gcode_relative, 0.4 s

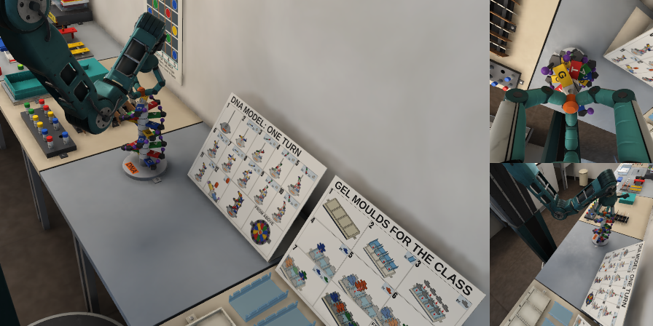R 419 234 265, 0 0 -100, 0 -100 0, 17, tips 0 -17 135, 14 8 136, -15 9 135. Base. Camera -91 -939 1016, 49 63 -61, 83 -56 8

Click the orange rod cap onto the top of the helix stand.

G91 G1 X1.6 Y0.5 Z-7.1 A0.4 B-1.3 C0.0 S2.6
